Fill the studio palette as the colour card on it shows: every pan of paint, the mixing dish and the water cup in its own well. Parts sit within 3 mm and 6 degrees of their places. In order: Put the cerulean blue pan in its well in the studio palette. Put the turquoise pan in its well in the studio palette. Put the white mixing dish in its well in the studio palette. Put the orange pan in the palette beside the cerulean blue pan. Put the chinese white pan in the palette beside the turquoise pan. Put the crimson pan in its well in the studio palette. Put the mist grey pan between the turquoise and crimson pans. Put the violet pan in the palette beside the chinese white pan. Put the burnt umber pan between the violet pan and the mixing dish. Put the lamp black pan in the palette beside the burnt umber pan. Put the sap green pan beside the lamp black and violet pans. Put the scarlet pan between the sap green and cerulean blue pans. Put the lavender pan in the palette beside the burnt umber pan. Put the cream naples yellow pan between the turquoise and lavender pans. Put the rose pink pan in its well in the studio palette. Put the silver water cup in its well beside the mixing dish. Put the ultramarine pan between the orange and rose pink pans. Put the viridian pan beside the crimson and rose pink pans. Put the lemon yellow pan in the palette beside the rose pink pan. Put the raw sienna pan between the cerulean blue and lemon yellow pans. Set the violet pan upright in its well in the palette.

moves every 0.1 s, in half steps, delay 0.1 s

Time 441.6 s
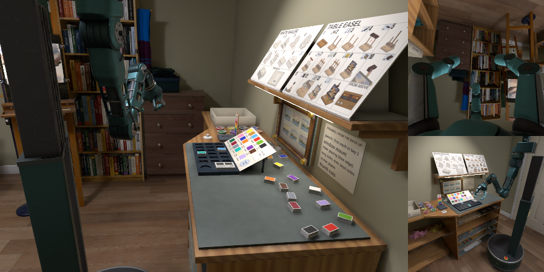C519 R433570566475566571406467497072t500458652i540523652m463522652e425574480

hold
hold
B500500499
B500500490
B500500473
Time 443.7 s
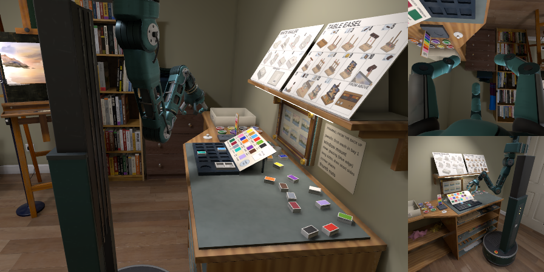C519 R488570557493566575408466522072t500458652i540523652m463522652e456574476

hold
hold
hold
hold
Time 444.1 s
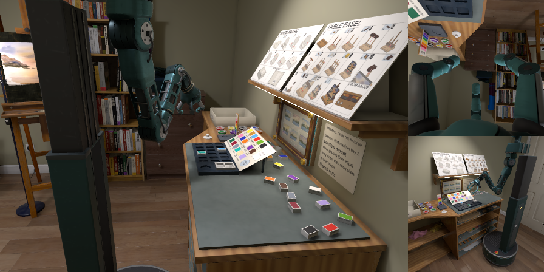C519 R484569557494566575408467522072t500458652i540523652m463522652e455574476

hold
hold
R498502500
R502512500e500512500
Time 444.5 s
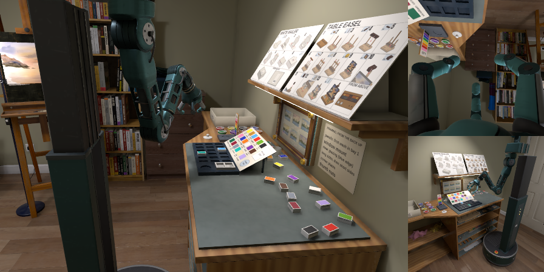C519 R485569557494566575408467522072t500458652i540523652m463522652e455574476

R504526500e500528500
R502540500e500538500
R498548500e498544494
R498550500e497544492
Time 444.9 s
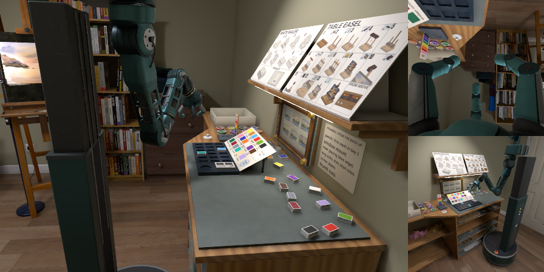C519 R485575557494566575408467522072t500458652i540523652m463522652e455579476

R500546500e498542496
R500542500e500540500
R500540500e500540502
R500538500e502540502
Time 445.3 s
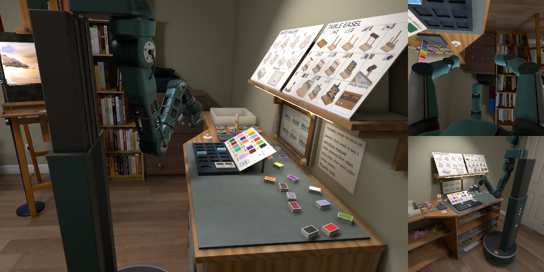C519 R485585557494566575408467522072t500458652i540523652m463522652e455588475

R500538500e500540500
R500538498e500540500
R500540498e500540500
R500540500e500540502
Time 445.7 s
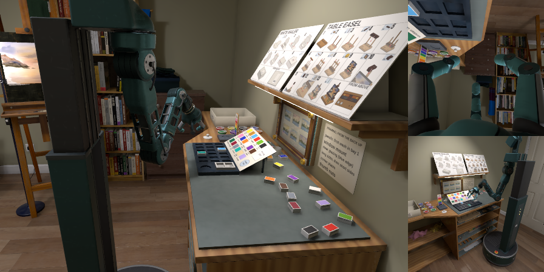C519 R485594557494566575408467522072t500458652i540523652m463522652e455597475

R500534500e502540506
R500522500e505532510
hold
hold
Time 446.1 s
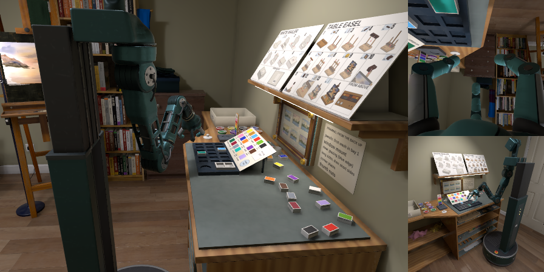C519 R485601557494566575408467522072t500458652i540523652m463522652e455605476

hold
hold
R500502500
R504502496498500498500t500503500i497498500m503499500
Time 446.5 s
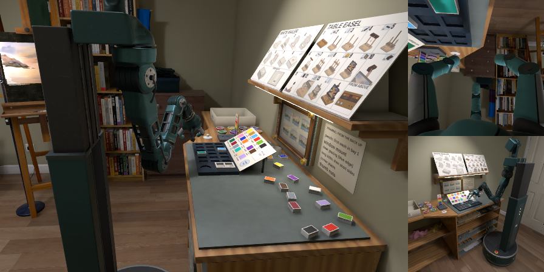C519 R485601557494566575408467522072t500458652i540523652m463522652e455606476

R524500482494504494500t500508500i492496500m507496500
R547498464489508487500t500511500i490494500m510494500
R571496445482510480500t500510500i490494500m510495500
R588496433476514476500t500504500i491495500m504498500
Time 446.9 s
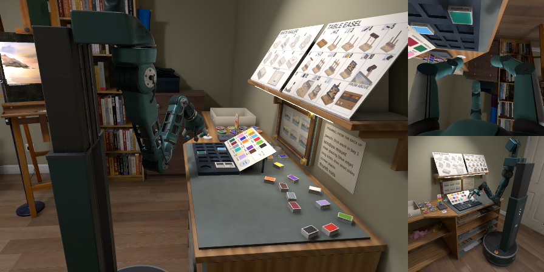C519 R492601551501571571407475527055t500466652i533519653m470517652e456606476

R596496425474516474500t500502500i495497500m503498500
R599496422472516474500i499499500
R599496422470516476500t500506499i494497498m507496498
R599496422468516475500t500499500i499499500m501500500
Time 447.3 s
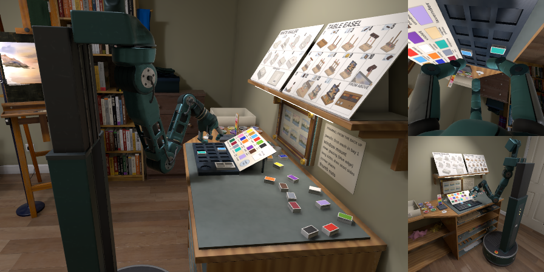C519 R514600535522581554408499540045t500470652i527516653m474515652e460605476

R599496422468516477500t500505499i492495498m507496498
R599498422466514479500t500498501i501501501m498501501
R599500420466514479500
R599502420463514481500
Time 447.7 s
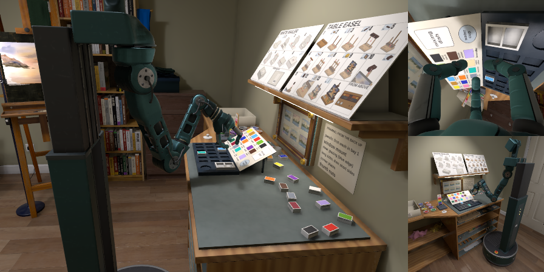C519 R536600517540586530414524546037t500472652i523513652m478513651e466604476

R601506422463512485500
R602512426463510491500
R602522428464508499500
R600532432467506507500
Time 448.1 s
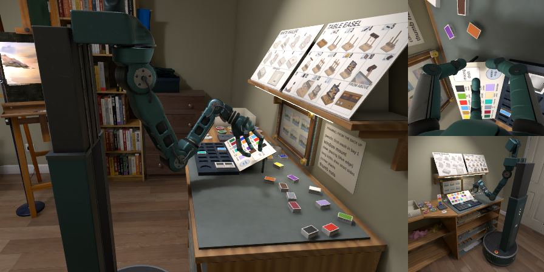C519 R558602499548587503421543544042t500471653i525515653m475514652e474602475

R589550447476502520500
R573562466487500533500
R547558484497500534500
R524544496504498528500
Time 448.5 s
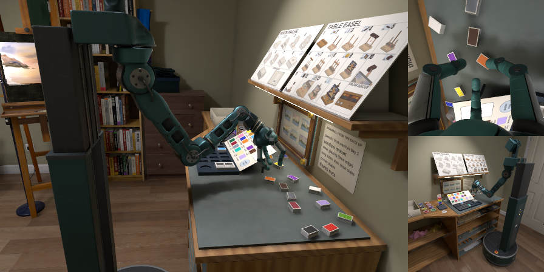C519 R575613488531594488414534539042t500471653i525515653m475514652e487596476

R508524501505498516500
hold
hold
hold
